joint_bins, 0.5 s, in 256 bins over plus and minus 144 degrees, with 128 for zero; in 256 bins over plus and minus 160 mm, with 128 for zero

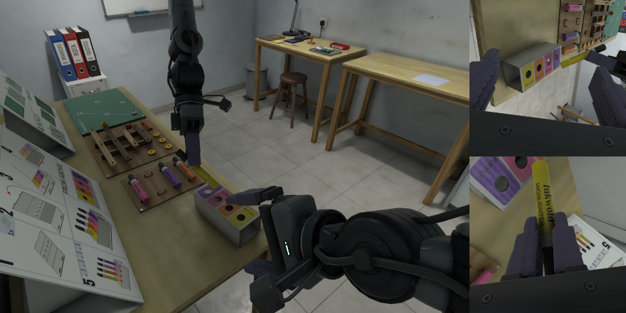R joints -19 76 -60 117 4 1 99, 165 -236 952, 29 63 -72, 13 72 68, 16. L joints 38 55 -115 122 12 -13 -75, 198 36 1005, 18 -79 -59, -8 -61 79, 94. Torso joints 658. Base. Camera 348 253 1332, -42 -69 -58, -85 52 -1

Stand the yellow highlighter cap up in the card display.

123 114 118 133 151 113 66 24 128 128 128 128 128 128 128 254 129 128 128 128
